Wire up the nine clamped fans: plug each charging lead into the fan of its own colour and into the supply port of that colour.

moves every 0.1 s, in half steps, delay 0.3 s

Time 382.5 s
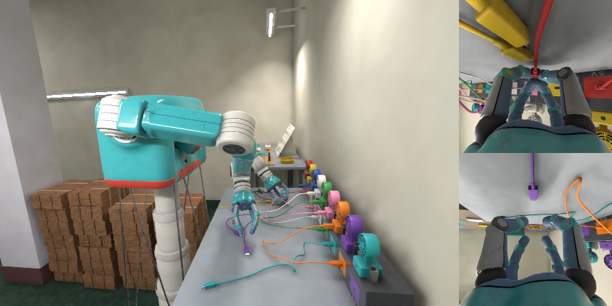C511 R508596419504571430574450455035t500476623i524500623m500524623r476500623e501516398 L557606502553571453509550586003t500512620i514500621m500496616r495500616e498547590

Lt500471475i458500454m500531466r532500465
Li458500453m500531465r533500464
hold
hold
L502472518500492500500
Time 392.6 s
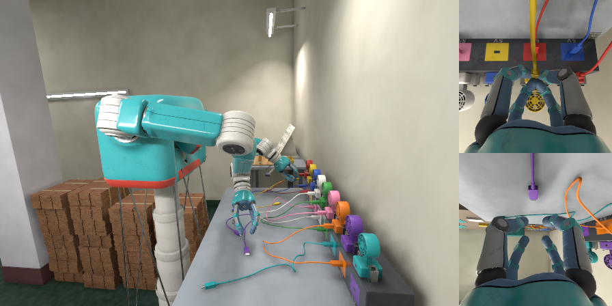C511 R508596419504571430574450455035t500476623i524500623m500524623r476500623e501516398 L578587522570571490461550577002t500512620i514500621m500497616r495500616e501544589

hold
L504498498
L512500496
L514500496
L514498498
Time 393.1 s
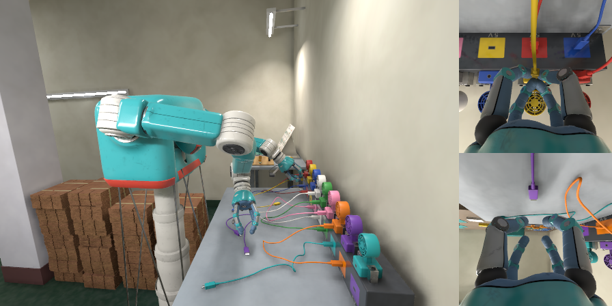C511 R508596419504571430574450455035t500476623i524500623m500524623r476500623e501516398 L580588522570570490461550577002t500512620i514500621m500497616r495500616e502544588

L516498498e511494493
L518496498
L516494498
hold
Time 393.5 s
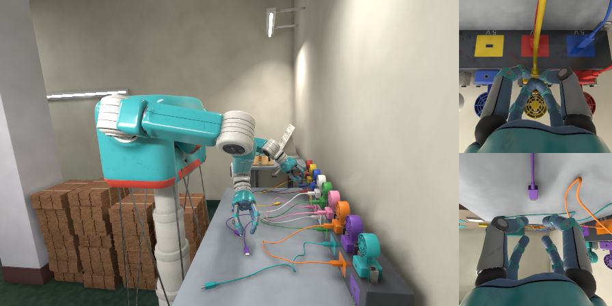C511 R508596419504571430574450455035t500476623i524500623m500524623r476500623e501516398 L583588521570571490461550577002t500512620i514500621m500497616r495500616e504544586

hold
hold
hold
hold
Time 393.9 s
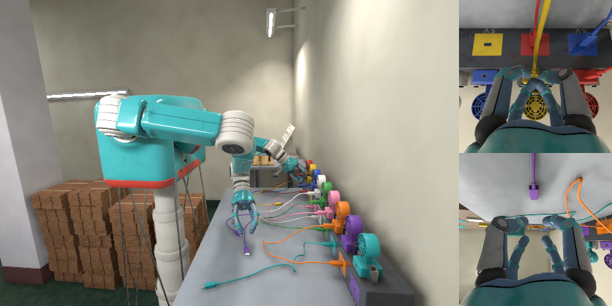C511 R507596419504571430574450455035t500476623i524500623m500524623r476500623e501516398 L584588521570571490461550577001t500512620i514500621m500497616r495500616e505544585

hold
hold
hold
L504498499500500498500
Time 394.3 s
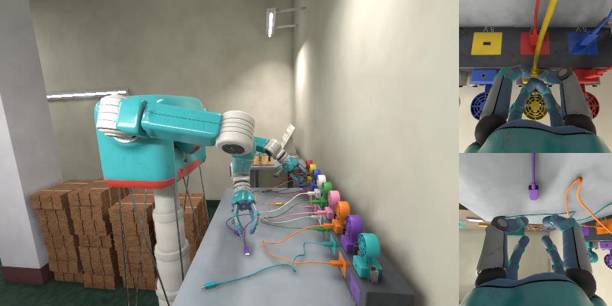C511 R508596419504571430574450455035t500476623i524500623m500524623r476500623e501516398 L585588521570571490461550577001t500512620i515500621m500497616r495500616e505544585

hold
hold
Li458500454
hold
